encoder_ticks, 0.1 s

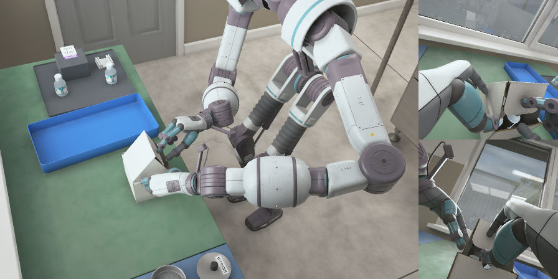R joints 32 4 -54 116 -64 -53 70, 612 192 147, 81 22 -54, 56 -8 82, 18, tips 21 31 153, 23 85 155, 8 54 93. L joints 62 71 -53 108 101 -30 27, 672 256 122, -8 -74 -66, -100 8 3, 39, tips 21 -17 153, 21 -99 155, 9 -54 92. Torso joints 466. Base. Camera 1002 1073 1234, -36 -58 -73, -87 48 5
2415,2092,1430,3366,1320,1440,2842,18,21,31,153,23,85,155,8,54,93,2749,2851,1443,3273,3197,1712,2355,39,21,-17,153,21,-99,155,9,-54,92,466,0,0,2048

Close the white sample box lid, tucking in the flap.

2413,2098,1450,3436,1467,1413,2770,34,21,22,153,20,101,154,8,54,93,2753,2846,1438,3268,3193,1701,2362,40,21,-17,153,19,-101,155,9,-54,93,466,0,0,2048
